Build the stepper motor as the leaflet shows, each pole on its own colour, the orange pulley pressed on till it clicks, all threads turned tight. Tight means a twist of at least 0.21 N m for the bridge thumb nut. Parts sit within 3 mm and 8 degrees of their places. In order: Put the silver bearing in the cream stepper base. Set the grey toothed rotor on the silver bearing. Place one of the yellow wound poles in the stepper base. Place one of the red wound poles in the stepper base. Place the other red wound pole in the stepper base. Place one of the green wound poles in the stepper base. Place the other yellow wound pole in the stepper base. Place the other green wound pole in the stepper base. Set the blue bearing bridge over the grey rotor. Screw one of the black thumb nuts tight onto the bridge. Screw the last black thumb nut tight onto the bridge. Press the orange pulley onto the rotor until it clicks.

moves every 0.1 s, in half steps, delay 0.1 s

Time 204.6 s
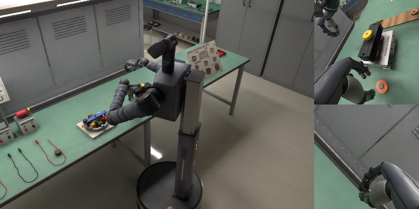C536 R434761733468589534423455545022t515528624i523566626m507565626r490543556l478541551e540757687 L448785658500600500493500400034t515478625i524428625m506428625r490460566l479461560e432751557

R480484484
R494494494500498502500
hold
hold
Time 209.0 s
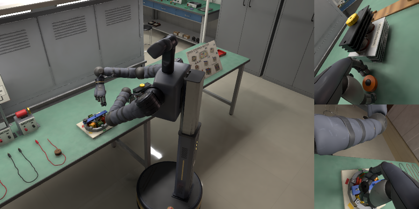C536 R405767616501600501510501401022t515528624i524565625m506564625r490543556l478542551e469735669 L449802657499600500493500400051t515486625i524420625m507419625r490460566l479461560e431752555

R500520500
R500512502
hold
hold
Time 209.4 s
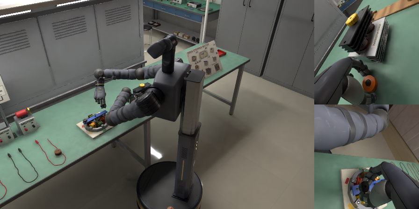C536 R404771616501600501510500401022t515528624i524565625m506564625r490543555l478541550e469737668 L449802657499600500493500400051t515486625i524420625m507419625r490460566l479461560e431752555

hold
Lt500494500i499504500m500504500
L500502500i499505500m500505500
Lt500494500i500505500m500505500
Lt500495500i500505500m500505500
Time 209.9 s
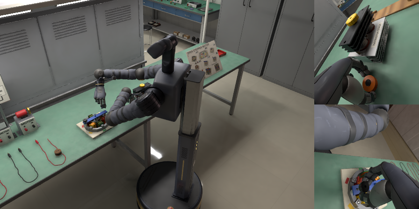C536 R404771616501600501510500400022t515528624i524565625m506564625r490543555l478541550e469737668 L449802657499600500493500400044t515482625i523424625m507423625r490460566l479461560e431752555

Lt500496500i500505500m500505500
Lt500495500i500505500m500505500
Lt500499500i500501500m500501500
Lt501491498i500503499m500503499r500500499l500500499
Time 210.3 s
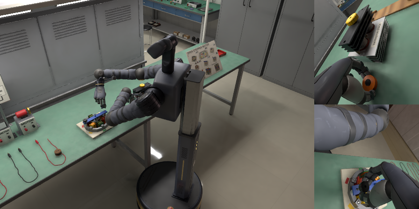C536 R404771616501600501510500400022t515528624i524565625m506564625r490543555l478541550e469737668 L449802657500600500493500400036t515479625i524428626m507428626r490460566l479461560e431752555

Lt501483496i499507498m500506498r500500497l500500497
L500498500t502479494i499510498m499509497
L500492500r500500497l501500497
L500482500t501480495i499511498m500511497r500500497
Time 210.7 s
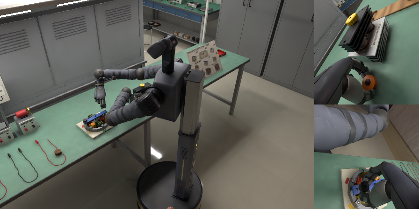C536 R404771616501600501510500400022t515528624i524565625m506564625r490543555l478541550e469737668 L449802657500600500493500400033t515476624i524428625m506428625r490460563l479461557e431752555

L500470500r500500497l501499498
L498462496r500500497l500500498
L494462470506506502500
L488470438514514504500t502480495r500499497l500500498
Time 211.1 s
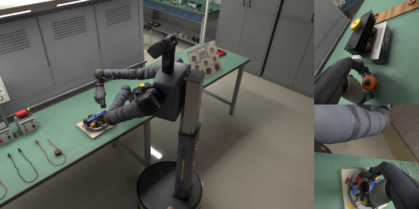C536 R404771616501600501510500400022t515528624i524565625m506564625r490543555l478541550e469737668 L449795656499600501493501400033t515477624i524429625m507428625r490460560l479461554e428750552

L484474414522526508500
Rt500514496 L484478400524538512500
L488484398520546518500r499499499l500499499
L490490402516552524500e464452394
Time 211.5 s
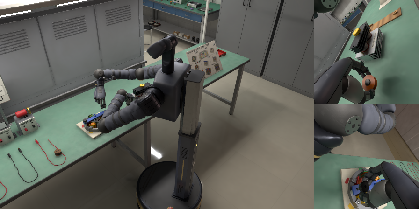C536 R404771616501600501510500400022t515528624i523565625m506564625r490543555l478541550e469737668 L445790640495599516474514404033t515477624i524429625m507428625r491459558l479460552e422750533

L490498406512554528500
L484500406508552530500t503480495r500499499l500499499
R500500496 L476502402502546530500
R498500496500500502500 L466500402498540528500
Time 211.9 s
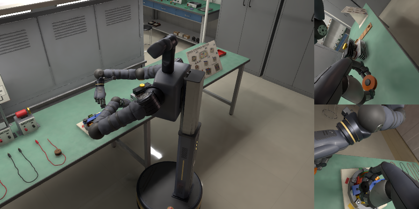C536 R404771616501600501510500400022t514528624i523565625m506564625r490543555l478541550e469737668 L441788617482593531433511426033t515477624i524429625m507428625r490458557l478459551e415736507

R498506496 L456496406496528522500
R500514500 L448492410494518518500
R502518500 L440488416494508514500
R500518500 L436486420496500510500
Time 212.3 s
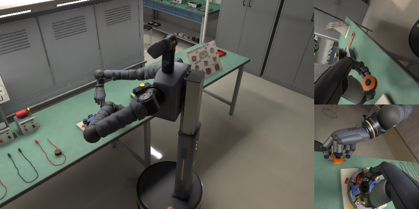C536 R404773615500600501510501400022t514528624i523565625m506564625r490543555l478541550e469738668 L431787596473590533420498440033t516477624i524429625m507428625r490458556l478459551e417726489

R500514500 L432482424500494506500
R500508500 L430476428502490504500
R500506500 L426474432502486500500e532464438
R500506498 L424472436504484498500e532470448
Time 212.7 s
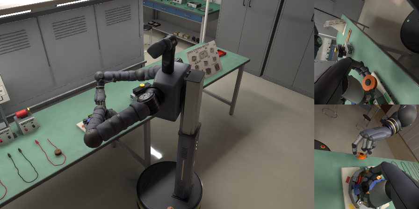C536 R404776615500600501510501400022t514528624i523565625m506564625r490543555l478541550e470739667 L418783582468589532423495437033t516477624i524429625m507429625r490458556l478459551e422720477

Rt502515496 L420470440508482498500e532474454
R500504498 L418468444510480496500
R498504498 L414466450512480494500
R498504500 L414466456516482494500
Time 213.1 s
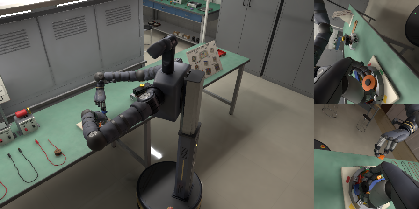C536 R404777615500600501510501400022t514528624i523565625m506564625r490543555l478541550e470739667 L398775567465588533433502425033t516477624i524429625m507429625r490458556l478459551e430714466

R500508500t502517495i499490497 L416466464518484494500
R500512500t502519495i499489497m500493498 L422468474518486494500
R500514500t503521494i498488497 L436472486518492494500
R500510500t502518495i498489497m500494498 L452480494516496496500
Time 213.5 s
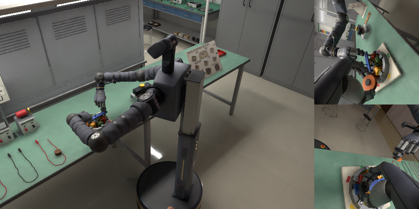C536 R404778615500600501510501400021t515528624i524565625m506564625r490543555l478541550e470740667 L380767560466585541443515420033t516477624i524429625m507429625r490458556l478459551e430715465

Rt502516495i498490497m500495498 L474488498
Rt502518495i498490497
Rt502520494i498489497m500494498 L500500500
R500502500t502522493i499488496
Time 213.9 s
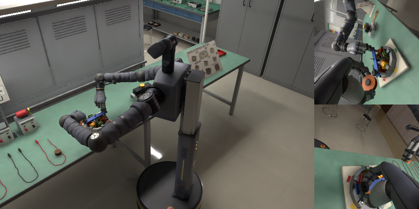C536 R404779615500600500510500400021t515528624i524564625m506564625r490543555l478541550e470740666 L375765560466583545444520420033t516477624i524429625m507429625r490458556l478459551e430716466

hold
hold
L500502500
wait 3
R502502500500546500500
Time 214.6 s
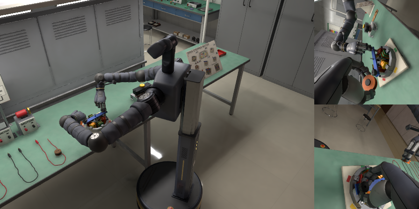C536 R404779615500600500510500400021t515528624i525564625m506563625r490543555l478541550e470740666 L375766560466583545444520420033t516477624i524429625m507429625r490458556l478459551e430716466

R502502500500592500500
R502502500498606500500
R502502500498606500500
R502502498500606500500t505521494
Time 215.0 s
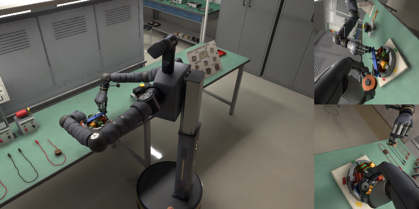C536 R404779615501600500458500409021t513528624i525564625m506564625r490543555l478541550e480746673 L375765560466583545444520420033t516477624i524429625m507429625r490458556l478459551e430716466

R502502498500602502500
R500502498500570502500
hold
R500502498500506500500
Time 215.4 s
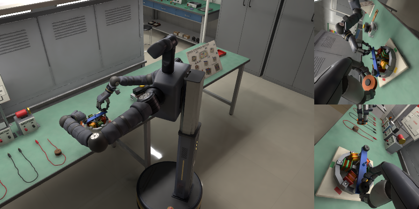C536 R404779615500600500409500457021t514528624i525563625m506564625r490543555l478541550e486752674 L375765560466583545444520420033t516477624i524429625m507429625r490458556l478459551e430716466

hold
R500502498500498500500t505518495i497491497m500494498
R500502498500464500500t502508498i499496499m500497499
R500502498500424498500t500499500i501500500m500501500
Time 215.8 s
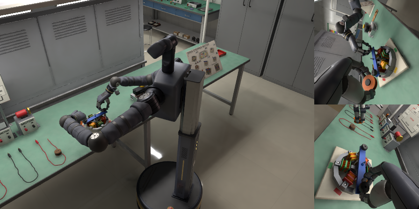C536 R404779615500600500409500458021t514527624i524564625m506564625r490543555l478541550e486752674 L375766560466583545444520420033t516477624i524429625m507429625r490458556l478459551e430716466

R500502498500402498500t499498500i501501500m500502500
R500502498500396500500t499497500i500503500m500504500
R500498500498394502500t500496500i500504500m500504500
R500496500498392500500i500505500m500505500r500499504l501498502
